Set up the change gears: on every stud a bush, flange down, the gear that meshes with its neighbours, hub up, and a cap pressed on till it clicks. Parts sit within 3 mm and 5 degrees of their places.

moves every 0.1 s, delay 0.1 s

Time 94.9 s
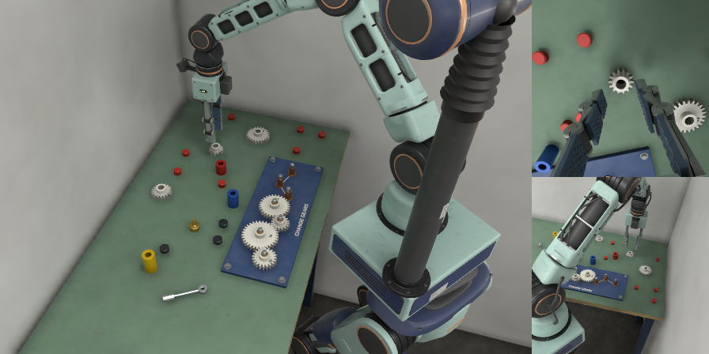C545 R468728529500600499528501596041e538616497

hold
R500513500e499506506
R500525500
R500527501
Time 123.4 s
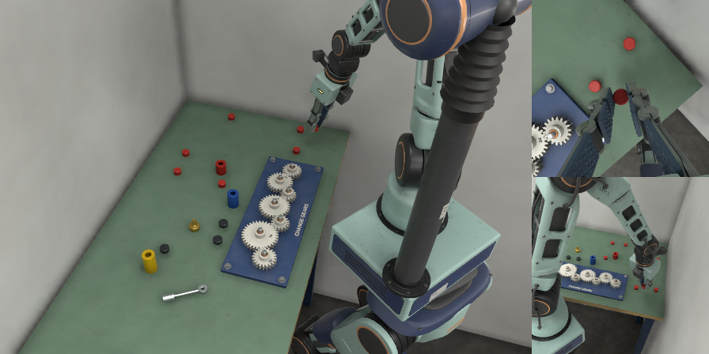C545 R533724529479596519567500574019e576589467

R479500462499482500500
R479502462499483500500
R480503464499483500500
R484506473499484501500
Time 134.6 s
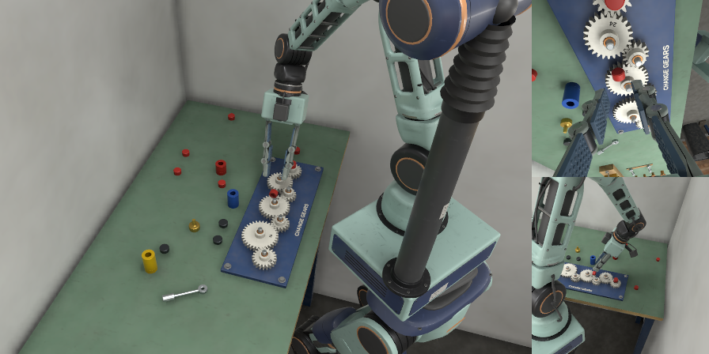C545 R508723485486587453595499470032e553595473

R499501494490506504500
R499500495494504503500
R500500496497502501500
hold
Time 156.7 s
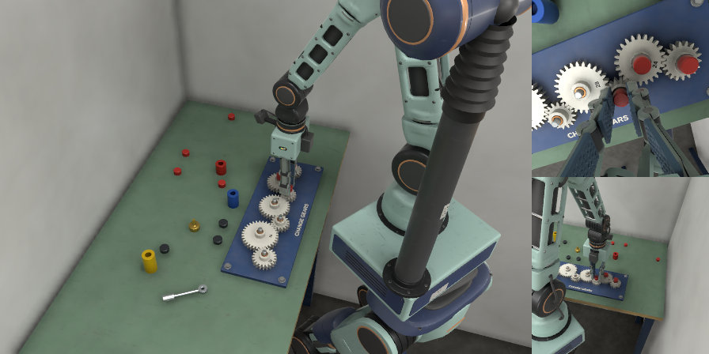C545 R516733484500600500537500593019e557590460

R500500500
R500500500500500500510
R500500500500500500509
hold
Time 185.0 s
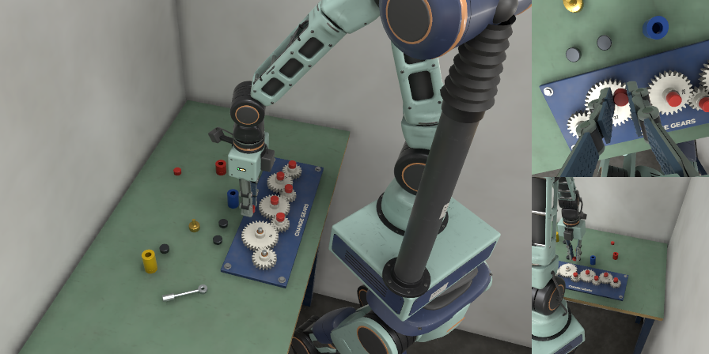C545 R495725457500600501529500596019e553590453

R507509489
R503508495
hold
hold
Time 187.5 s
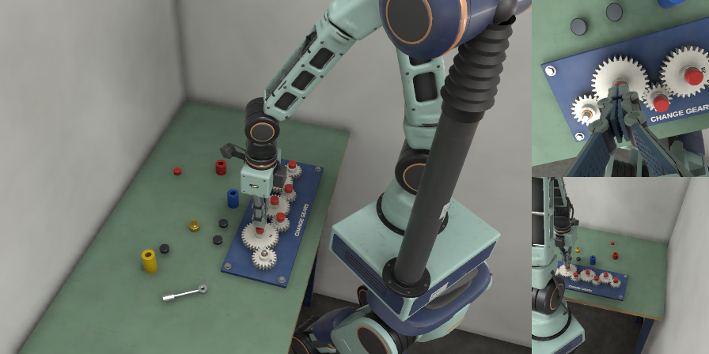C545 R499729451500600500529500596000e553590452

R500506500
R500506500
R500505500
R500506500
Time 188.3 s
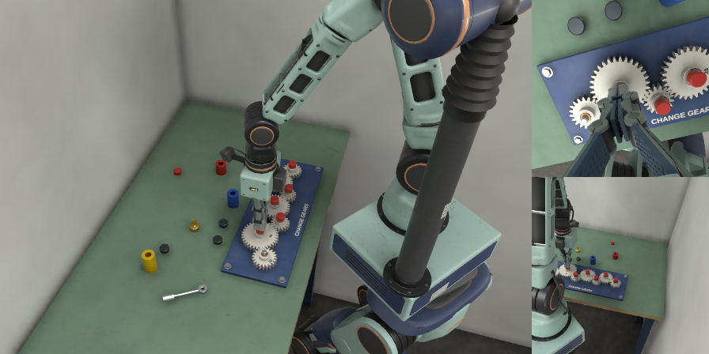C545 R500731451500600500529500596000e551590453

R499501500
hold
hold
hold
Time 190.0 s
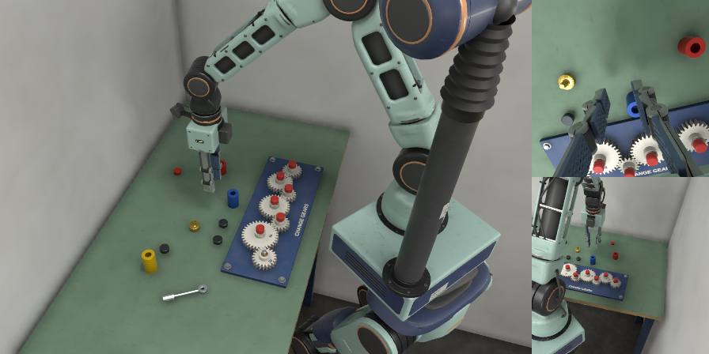C545 R469725482501600499529501596032e536600467

R462501538
R463501537
R465501536
R471503530
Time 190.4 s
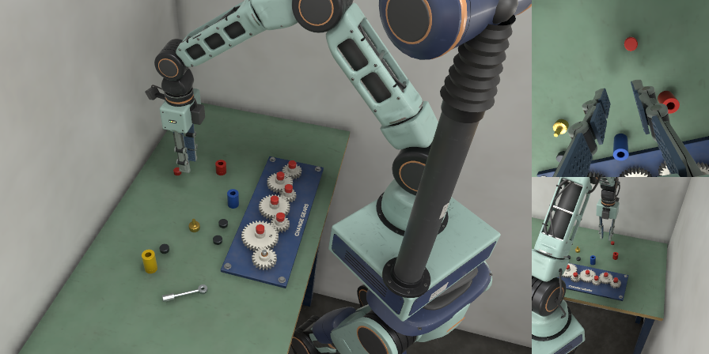C545 R451726501501600499529501596032e523613478

R479505521
R487505512
R494505506
R497504502
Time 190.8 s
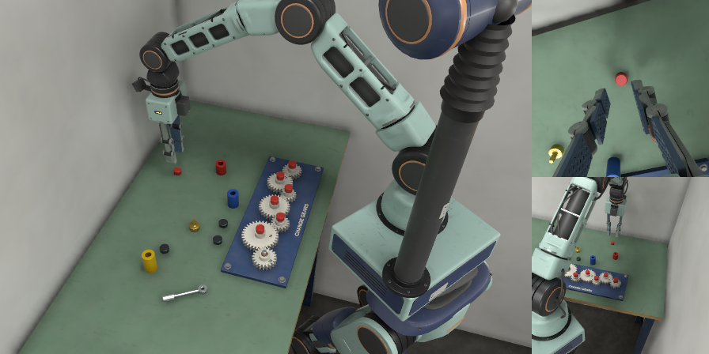C545 R444728507501600499529501596032e518620481

hold
hold
R501499500500499500500
hold
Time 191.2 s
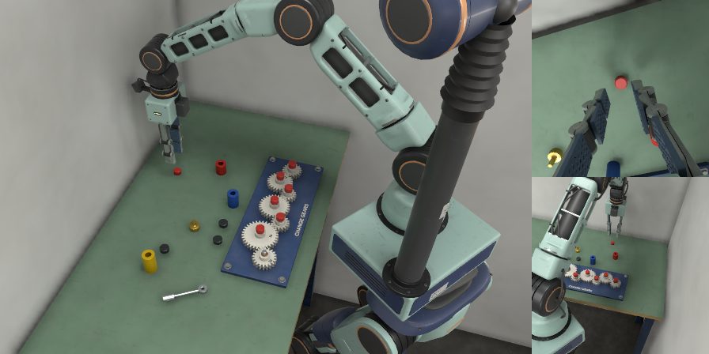C545 R444728507500600499528501596032e518620481

R500500500
R500502500
R500508500
R500516500500501501500
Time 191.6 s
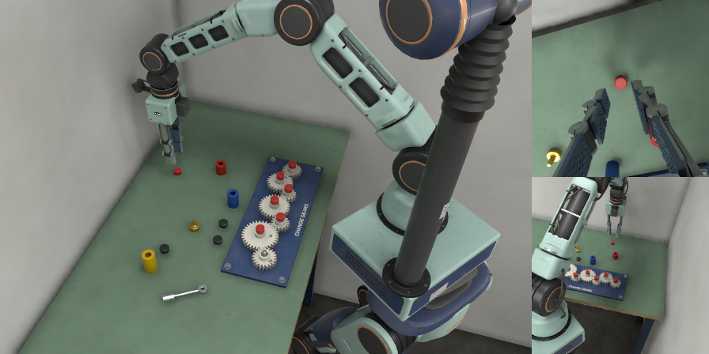C545 R444729507500600499528501596032e518620481

R499525500
R500529500
R500524499
R500515499
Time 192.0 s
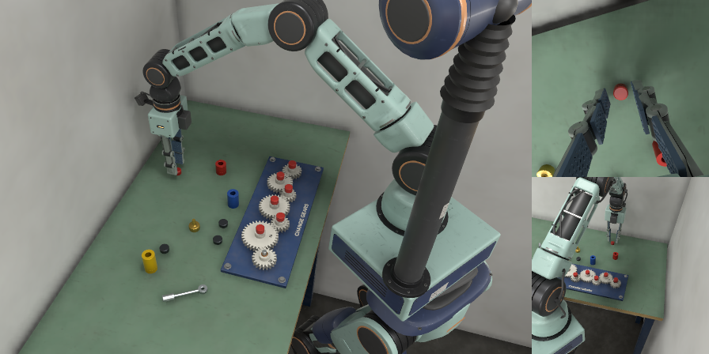C545 R444740508500600499529501596032e516624483

R500506500
hold
hold
R500500500500500500468
hold
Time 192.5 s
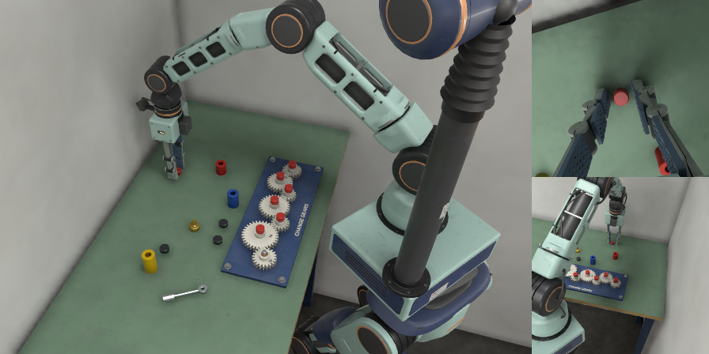C545 R444742507500600499529501596032e515626483

hold
hold
hold
hold
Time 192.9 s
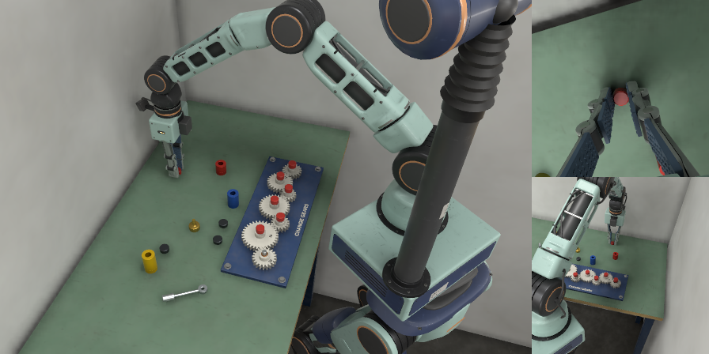C545 R444742507500600499529501596019e515626483

R500489500
R502477498
R509468489
R517466479
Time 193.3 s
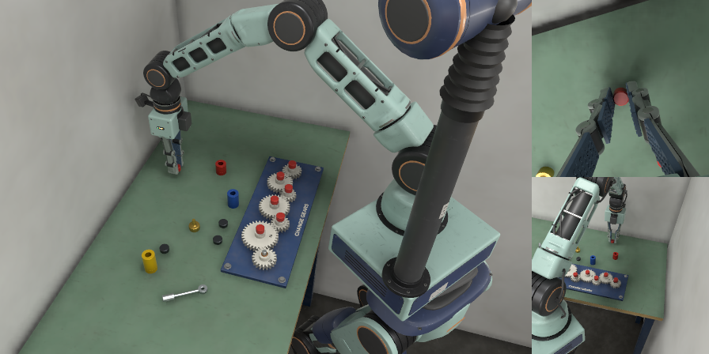C545 R445736507499600499529501596019e518620481

R524471470
R529482464
R531492460
R532497459
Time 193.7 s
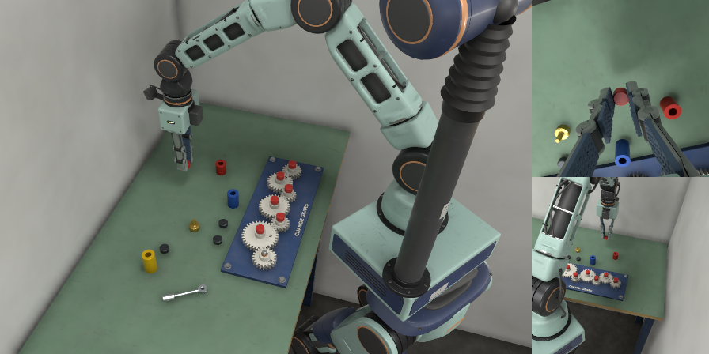C545 R454726495499600500529501596019e526609474

R533499459
R533500459
R533500459
R533500459
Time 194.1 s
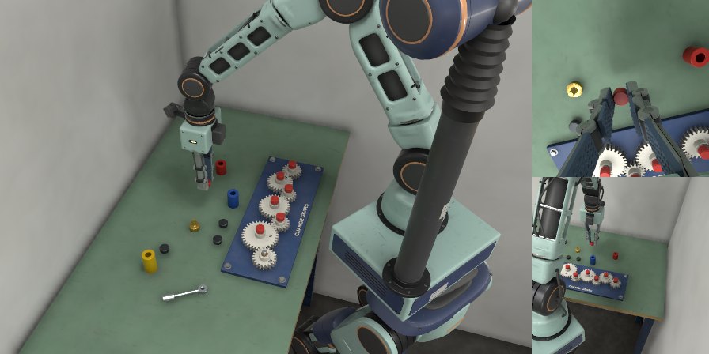C545 R470725475499600500529501596019e538597463

R532500459
R532500460
R532500460
R533500459
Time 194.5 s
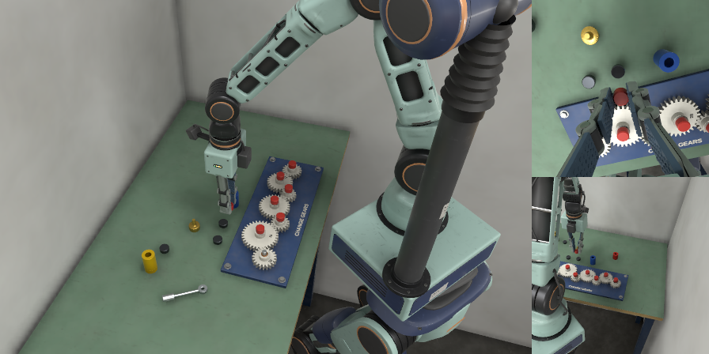C545 R483725459499600500529500596019e545593456

R532501460
R530502462
R523505470
R516509480
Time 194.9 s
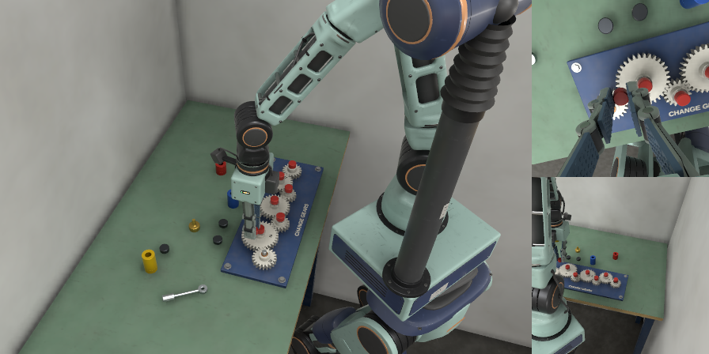C545 R498726440500600500529500596019e555589448

R508510490
R503508495
R501504498
hold
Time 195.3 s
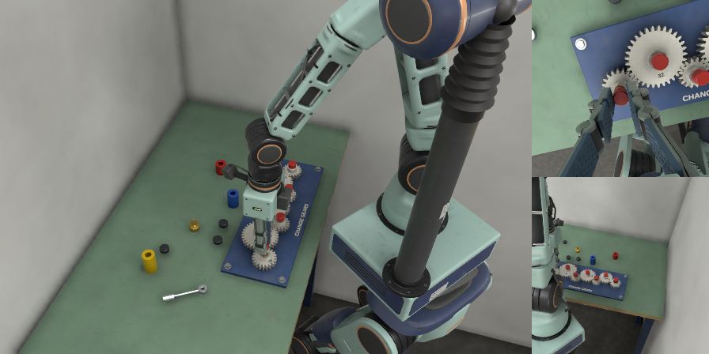C545 R501729436500600500529500596019e554589447

hold
hold
R500504500
R500508500
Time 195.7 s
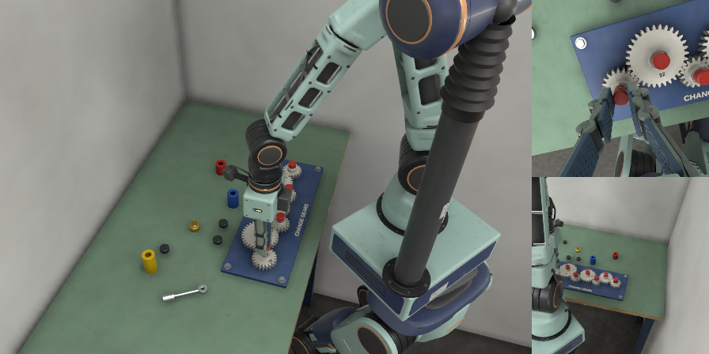C545 R501729436500600499529501596019e553589447

R500508500
R500506500500500500510
R500503500500500500509
hold
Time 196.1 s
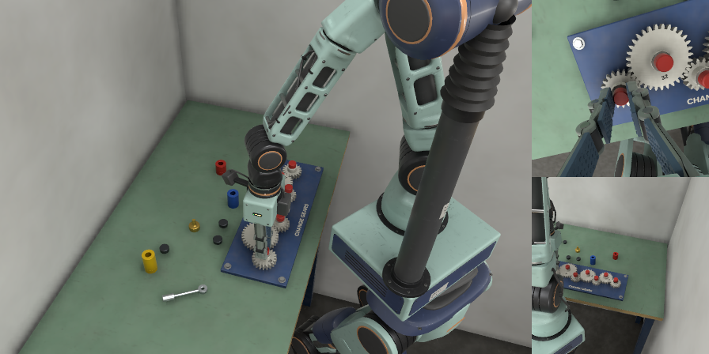C545 R502733436500600499529501596019e550590448

hold
hold
hold
hold
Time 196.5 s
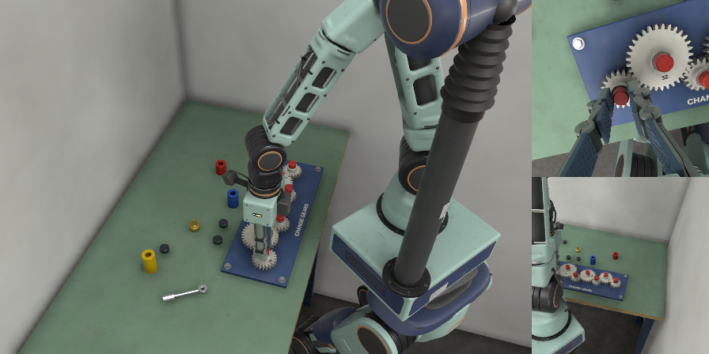C545 R502733436500600499529501596028e550590448

hold
R500499500
R500492500
R500486500500500500472
R501489500
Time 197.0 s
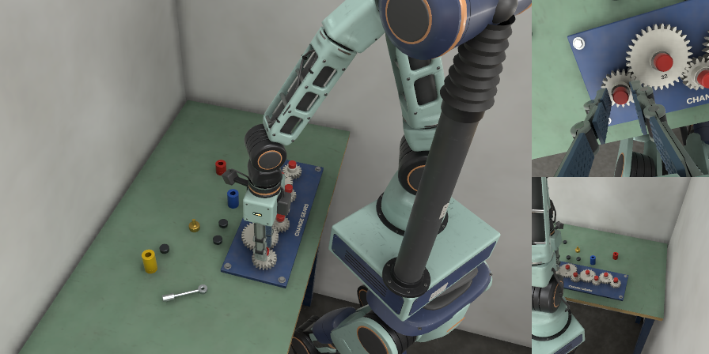C545 R501731436500600499529501596029e552590448

R502497499
hold
hold
hold
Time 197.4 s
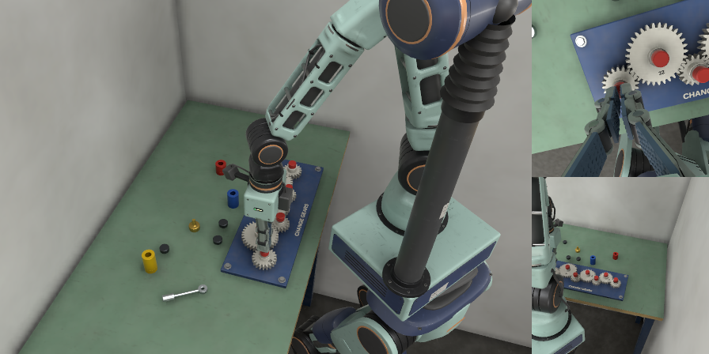C545 R502729435500600499529501596000e554589447

hold
R500503500501500500500
R500505500
R500506499
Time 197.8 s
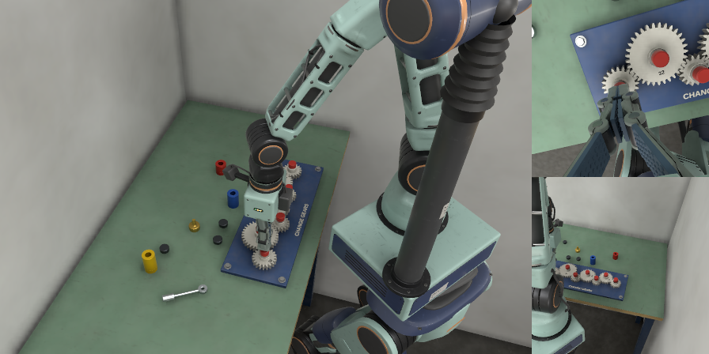C545 R502729435500600500529500596000e553589447

R500506500
R500506500
R500507500
R500509500
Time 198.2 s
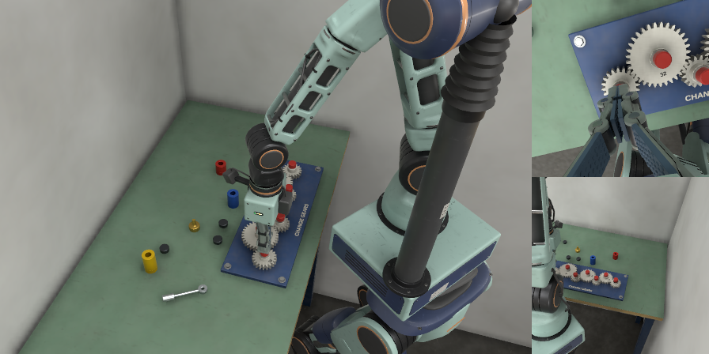C545 R502731435500600500529500596000e552590447

R500511501
R500513501
hold
R499501500
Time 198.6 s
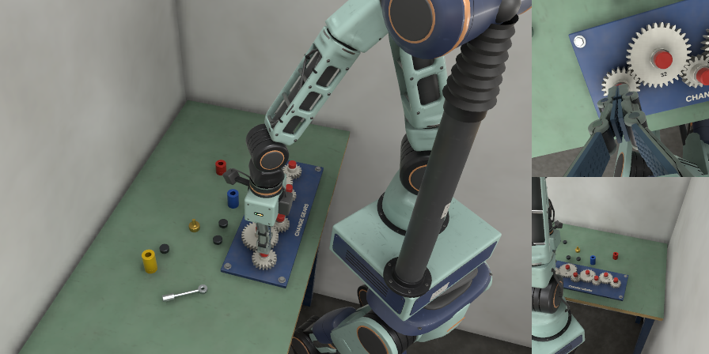C545 R502731435500600500528500596000e551590447

hold
hold
R501501500
hold
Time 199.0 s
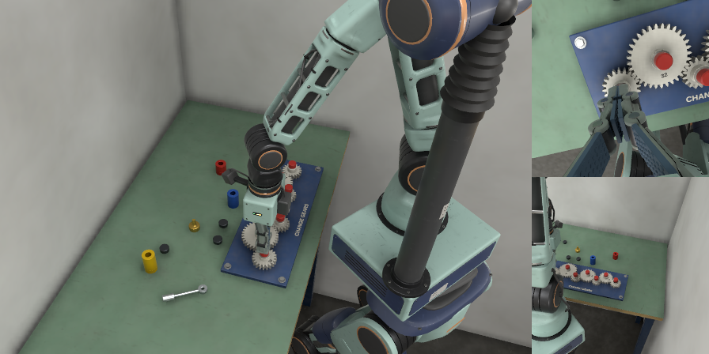C545 R502731435500600500529500596000e552590447

hold
R501491500
R501482500
R500485500
R499495500e501499507
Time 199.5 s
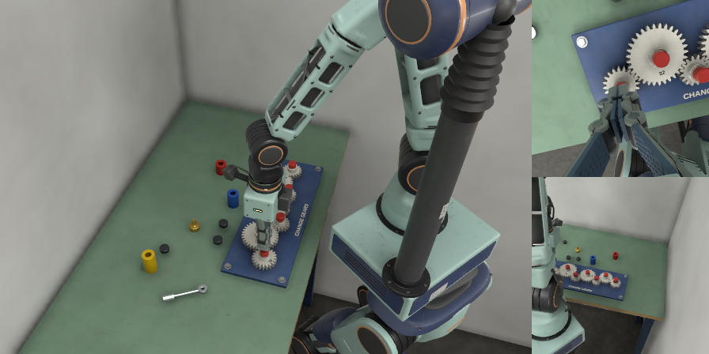C545 R502726435500600500529500596000e557588446

Re496501512
Re497501512
Re498502511
Re498502512
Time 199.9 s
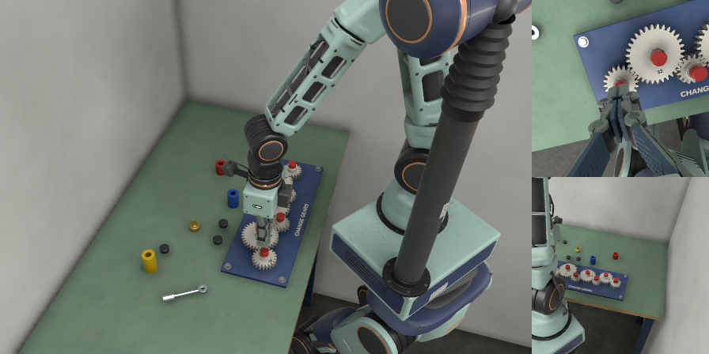C545 R502726435500600500529500596000e556589451

Re497502513
Re497502514
Re497503515
Re497504517
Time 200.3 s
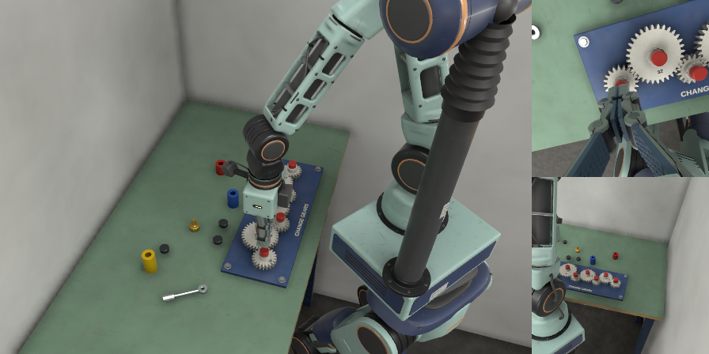C545 R502726435500600500529500596000e555589456

Re496505519
R500501501e496506520
Re495507521
Re494508523
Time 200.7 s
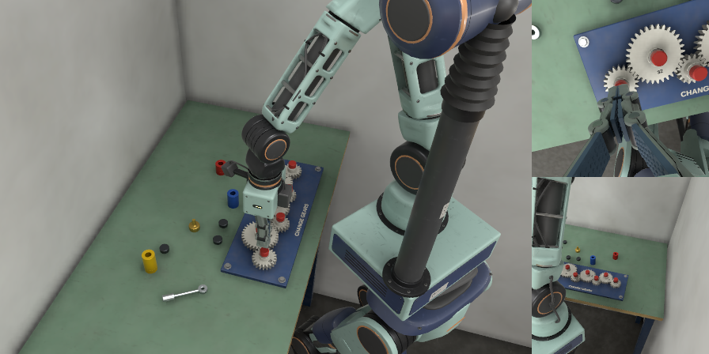C545 R502726435500600500529500596000e554591464

R500497499500500500540e497507523
R500479500500500500540e515499511
R500459500500500500540e533491498
R501451500500500499540e537491496
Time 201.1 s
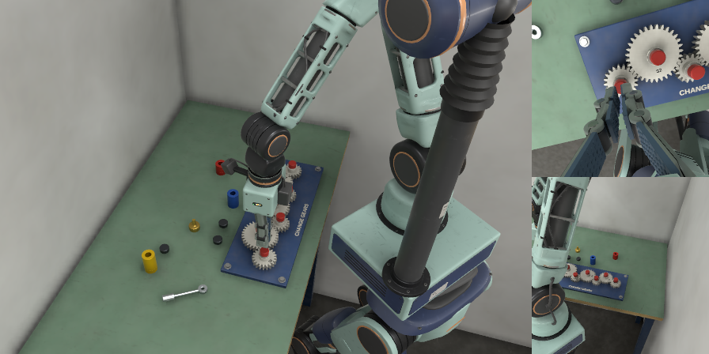C545 R501722435500600500528500596012e555593472

R500453500499500499540e531496503
R500462500499500499531e521500509
R501473500
R500486499
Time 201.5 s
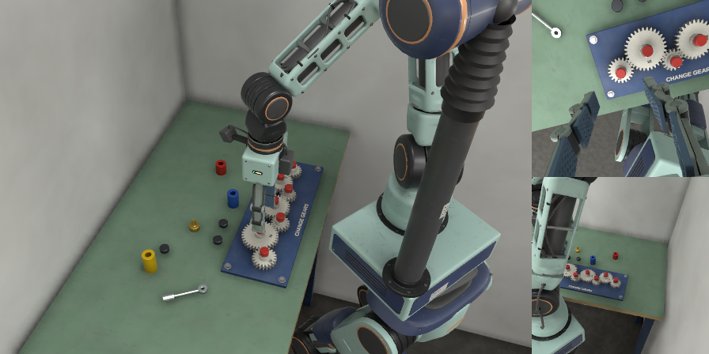C545 R502701435500600500529500596070e570591473

hold
hold
R500500500
hold
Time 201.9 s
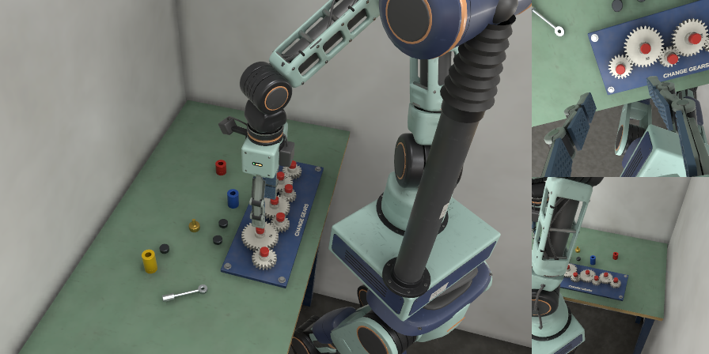C545 R501699435501600500529500596070e570591474

hold
hold
hold
hold
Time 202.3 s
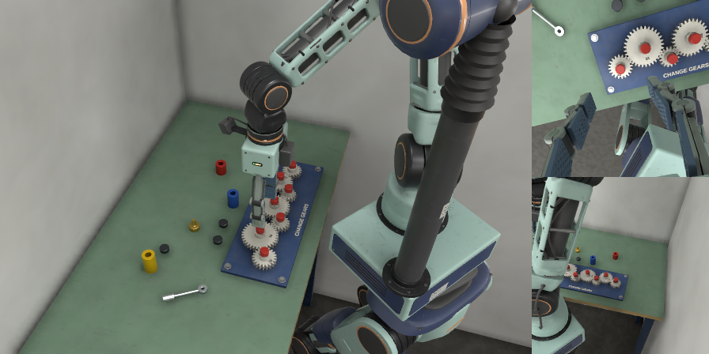C545 R502699435501600500529500596070e570591474

hold
hold
hold
hold
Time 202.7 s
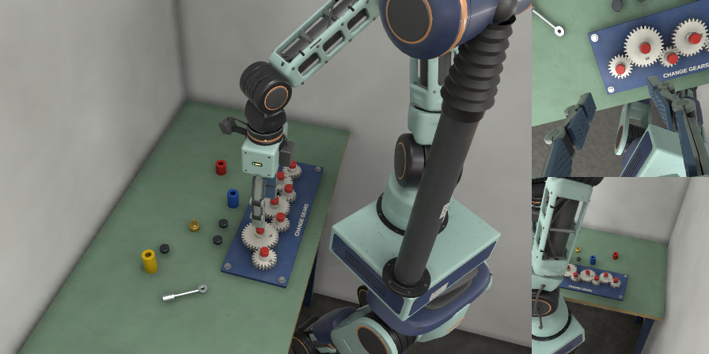C545 R501699435501600500529500596070e570591474

done
